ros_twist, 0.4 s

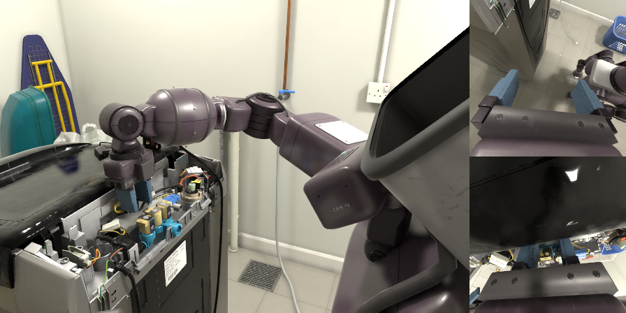R 784 -90 68, -10 0 -99, -7 -100 1, 36. L 501 276 64, 23 -74 -63, -97 -25 -6, 94. Camera 321 457 448, 37 -85 -37, -92 -40 1

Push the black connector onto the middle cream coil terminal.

right_twist: {linear: {x: -0.007, y: 0.002, z: 0.037}, angular: {x: 0.03, y: -0.01, z: -0.04}}
right_gripper: {position: 0.001}
left_twist: {linear: {x: 0.000, y: 0.000, z: 0.000}, angular: {x: 0.00, y: 0.00, z: 0.00}}
left_gripper: {position: 0.094}
